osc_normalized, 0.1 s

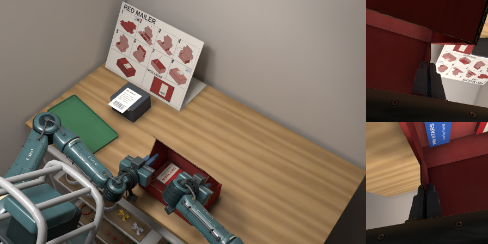R 523 -117 939, 72 0 -69, 3 100 3, 3. L 520 98 907, 96 8 -28, -9 100 -2, 3. Base. Camera -123 -514 2141, 51 39 -76, 62 -78 1

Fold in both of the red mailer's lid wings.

[-0.027, 0.001, -0.039, 0.004, -0.102, -0.005, 0.93, -0.017, -0.002, -0.037, 0.004, -0.106, 0.001, 0.93, 0.000, 0.000, 0.000]
